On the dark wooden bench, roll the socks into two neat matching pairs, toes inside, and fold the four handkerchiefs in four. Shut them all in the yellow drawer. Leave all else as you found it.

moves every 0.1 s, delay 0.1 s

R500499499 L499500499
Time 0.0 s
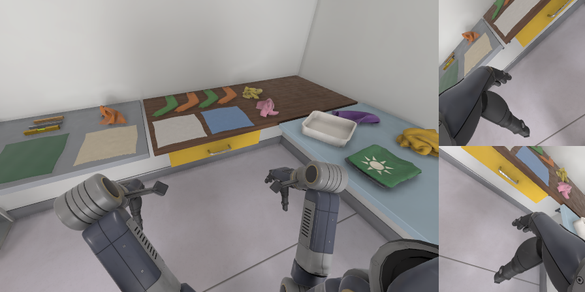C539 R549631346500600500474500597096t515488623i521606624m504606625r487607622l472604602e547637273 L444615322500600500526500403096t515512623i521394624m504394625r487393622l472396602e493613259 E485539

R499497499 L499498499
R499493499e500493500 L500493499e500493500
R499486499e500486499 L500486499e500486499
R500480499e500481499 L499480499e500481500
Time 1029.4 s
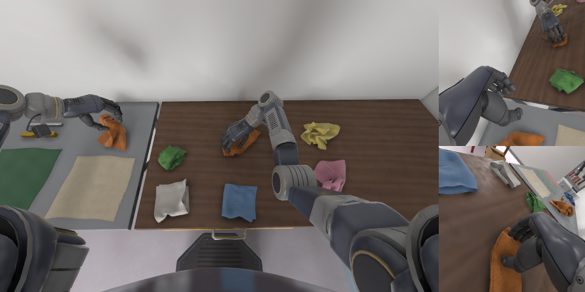C558 R517662350488599495409487460040t515520624i521574625m504575625r487575621l472577609e550613292 L410617348519597515424524440036t515479624i521428625m504428625r488428622l472426609e378581251 E500557

R501503499t500499500
hold
Rm500500501
R500504498t499499501
Ri500500501
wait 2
R501504499
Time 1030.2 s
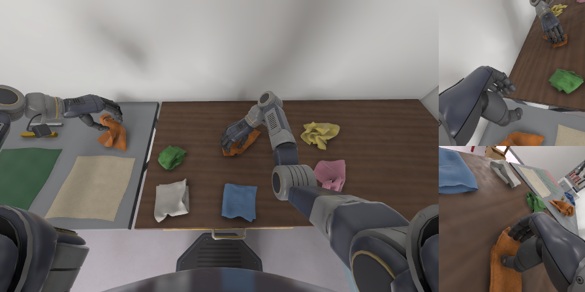C557 R517662351489599495409488460039t515520625i521574626m504574626r487575621l472577609e550613293 L410617348519597515424524440036t515479624i521428625m504428625r488428622l472426609e378581251 E500557

Rt499498501
hold
Rt499498500i500500499
Rt499497500
Rm500500499
hold
Rt498497500
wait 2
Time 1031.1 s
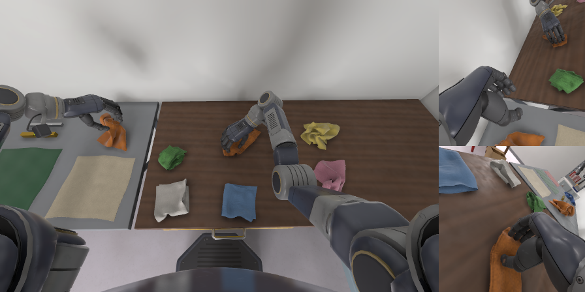C557 R517662351489599495409488460040t515520624i521574625m504574625r487575621l472577609e550613293 L410617348519597515424524440036t515479624i521428625m504428625r488428622l472426609e378581251 E500557

Rt498497500m500500501
hold
Rt499503500i500496500m500496500r500495500l500495500
Rt500504500m500495500
Ri500496500m500495500r500495500l500495500
Rt500504500i500496500m500495500r500495500l500495500
Ri500496500m500495500r500495500l500495500
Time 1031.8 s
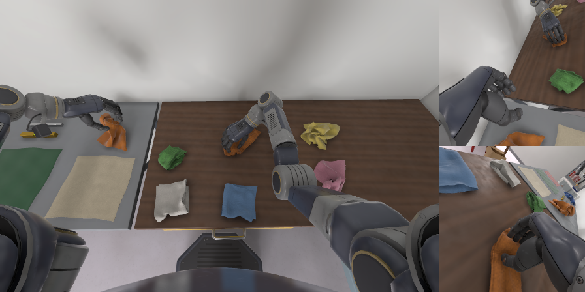C557 R517662351489599495409488460032t515523624i521570625m504569625r487569621l472570609e550613293 L410617348519597515424524440036t515479624i521428625m504428625r488428622l472426609e378581251 E500557

Rt500504500i500496500m500495500r500495500l500495500
Rt500504500i500496500m500495500r500495500l500495500
R501504498t500504500i500496500m500495500r500495500l500495500
Rt500505500i500496500m500495500r500495500l501495500
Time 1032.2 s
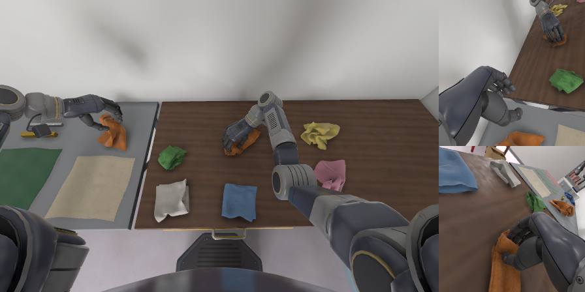C557 R517662351488599495409487460024t515526624i521566625m504564626r487562622l472564609e550613293 L410617348519597515424524440036t515479624i521428625m504428625r488428622l472426609e378581251 E500557

R501505498t500505500i500495500m500494500r500495500l501495500
Rt500505500i500495500m500494500r500495500l500495500
R501504498t500505500i500495500m500494500r500495500l500495500
Rt500506500i500494500m500499500r500494500l500495500
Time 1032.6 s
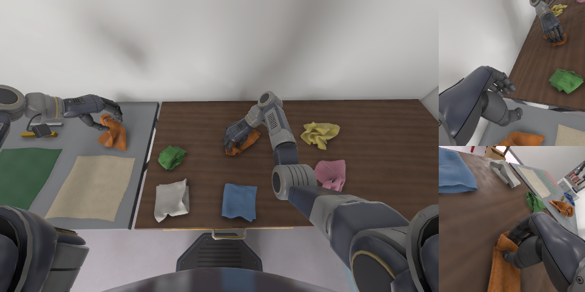C557 R517662351488599495409487460016t515529625i521562626m504559626r487557622l472557609e550613293 L410617348519597515424524440036t515479624i521428625m504428625r488428622l472426609e378581251 E500557

Rt500507499i500494499m500500499r500494500l500495500
Rt500508499i500493499r500494500l500495500
Rt501505499i500496499m500498500r500499499l500498500
Rt502520493i499488496m500494498l500502500
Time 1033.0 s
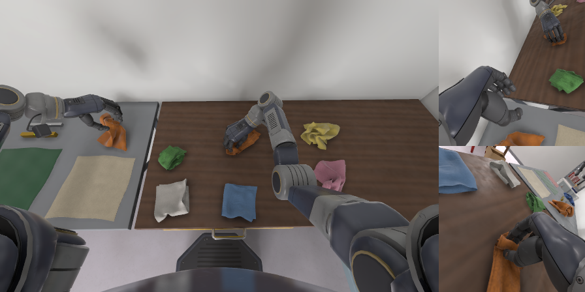C557 R517662351488599495409487460013t515532625i521560626m504559625r487552622l472552609e550613293 L410617348519597515424524440036t515479624i521428625m504428625r488428622l472426609e378581251 E500557

R502505498t504534485i499480492m501489496r500500499l500502500
Rt506540479i498476489m501488494
hold
Rm500487495r501498500
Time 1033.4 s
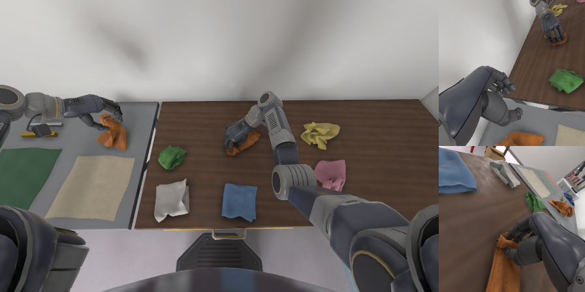C557 R517662351488599495409487460006t515536624i525557626m504559625r487554622l472554609e550613293 L410617348519597515424524440036t515479624i521428625m504428625r488428622l472426609e378581251 E500557

Ri495478490r501497500l500499500
Rt505538479
Ri495477490m502486494r500497499
R502505498l500499500
L501500500
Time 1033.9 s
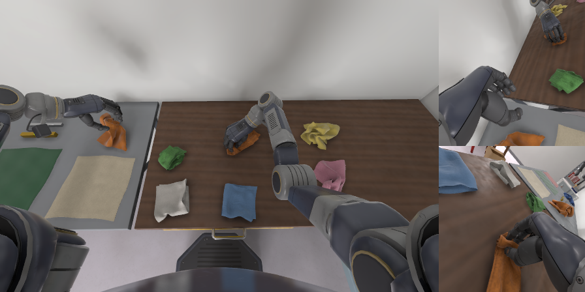C557 R517662351488599495409487460006t515536624i524557626m504558626r487552623l472553609e550613293 L410617348519597515424524440036t515479624i521428625m504428625r488428622l472426609e378581251 E500557

Rt505539479r501497499
Rt505539479
Ri495477489
Rr500497499
R502505498
hold
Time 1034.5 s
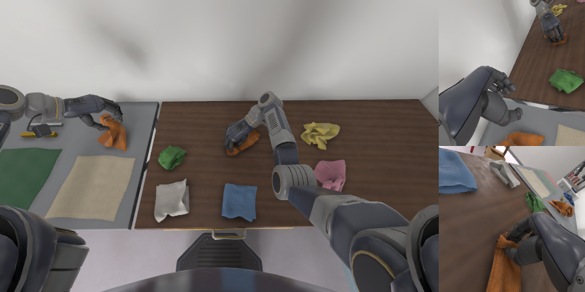C557 R517662351488599495409487460006t514536624i522557626m505558626r487552623l472552609e550613293 L411617348519597515424524440036t515479624i521428625m504428625r488428622l472426609e378581251 E500557

Ri498476489
hold
hold
Rt506539479
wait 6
R502503498501500498500
R501501498501500496500
R501501499501501495500
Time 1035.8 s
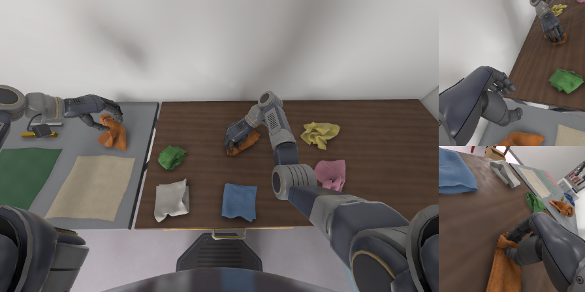C557 R517662351489599495409488460006t514537624i521558626m505558626r487552623l472552609e550613292 L410617348519597515424524440036t515479624i521428625m504428625r488428622l472426609e378581251 E500557

R501500499502501495500l501499500
R502498499503500495500
R502497499502500495500
R501497499502500495500
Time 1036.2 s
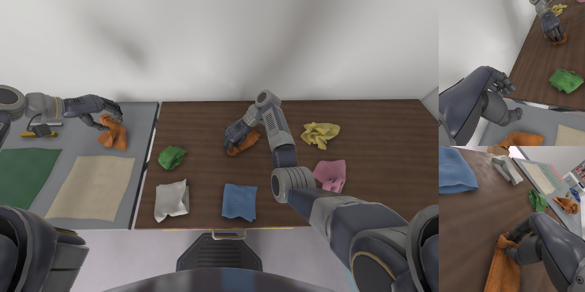C557 R517661351496600498408496460006t515537624i521558626m505557626r487552623l473551609e549614291 L410617348519597515424524440036t515479624i521428625m504428625r488428622l472426609e378581251 E500557

R501497498503500494500
R500496498503500494500
R500495499503500494500
R501494500503500493500
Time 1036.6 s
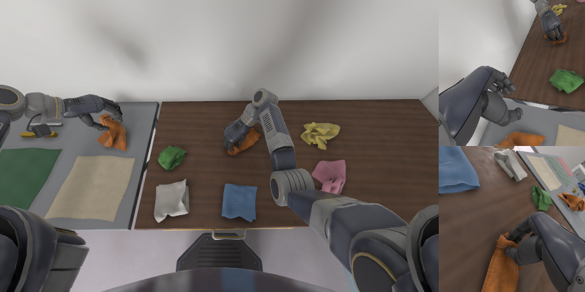C558 R517660350505600502408505460006t515537624i521558626m505557626r487551623l473551609e548615289 L410617348519597515424524440036t515479624i521428625m504428625r488428622l472426609e378581251 E500557

R501494499503500493500
R501495499504500492500
R501495499504500491500
R500495499504500491500
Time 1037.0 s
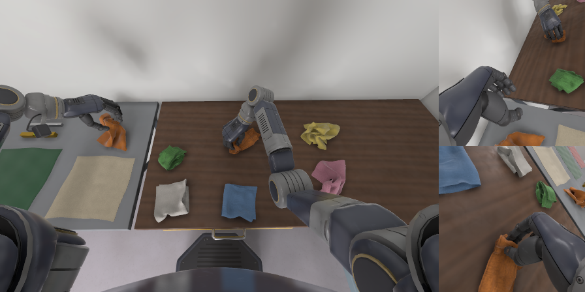C558 R518657351517598507410518461005t515537624i521558626m505557626r487551622l473551609e548616289 L410617348519597515424524440036t515479624i521428625m504428625r488428622l472426609e378581251 E500557

R500495499504500491500
R501496499504500491500
R501497499505500490500
R500498499505500489500
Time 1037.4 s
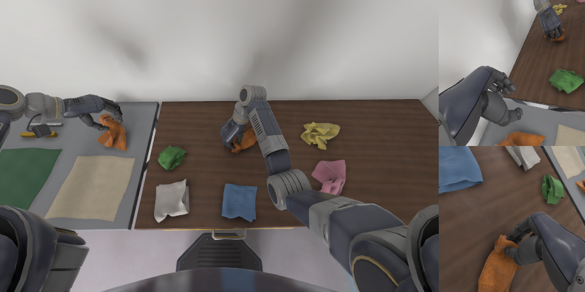C558 R518655351531594513413533462005t515537624i520558626m505557626r487551622l473551609e547616288 L410617348519597515424524440036t515479624i521428625m504428625r488428622l472426609e378581251 E500557

R500497499505500489500
R500497500505500489500
R500498499505500489500
R501498499505500489500
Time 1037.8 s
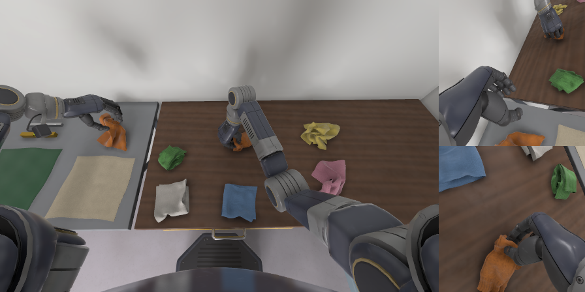C558 R519654351546587519421550465005t516538624i520558626m505557626r487551622l473551609e545616288 L410617348519597515424524440036t515479624i521428625m504428625r488428622l472426609e378581251 E500557

R501498499506500488500
R501498499506500488500i499475488
R500498499505500489500m499487494
R500498499505500489500
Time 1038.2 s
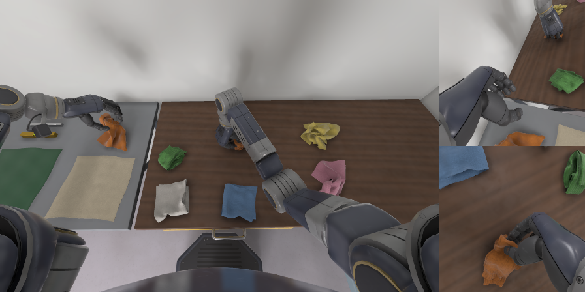C558 R519653352561575526431566470004t516538624i521558626m505557626r487550622l473551609e544616288 L410617348519597515424524440036t515479624i521428625m504428625r488428622l472426609e378581251 E500557

R501499500505500488500
R501499500505500489500t505538479i498474488m502487494
R500499499505500489500r500498500
R501499499505500489500
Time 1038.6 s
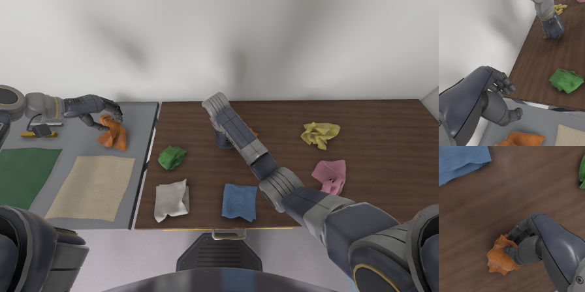C558 R520652352573561531444579476003t517539624i522558626m503556626r487550622l473551609e542615288 L410617348519597515424524440036t515479624i521428625m504428625r488428622l472426609e378581251 E500557

R501500499505500490500l500499500
R501500499505500491500m501486493
R501500499504500491500
R501499499504500491500
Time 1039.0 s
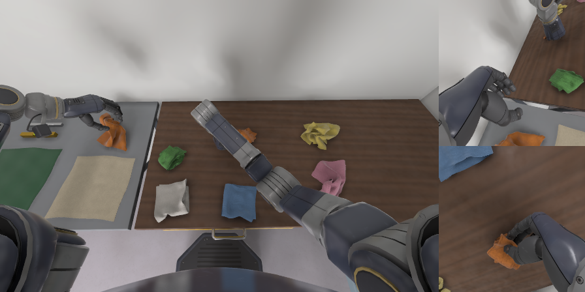C558 R520652352581547535457588482002t517540623i522558627m503556626r487549622l473550609e540615289 L410617348519597515424524440036t515479624i521428625m504428625r488428622l472426609e378581251 E500557

R501499500504500492500
R501500500504500492500
R501500499503500493500
R501500499503500493500
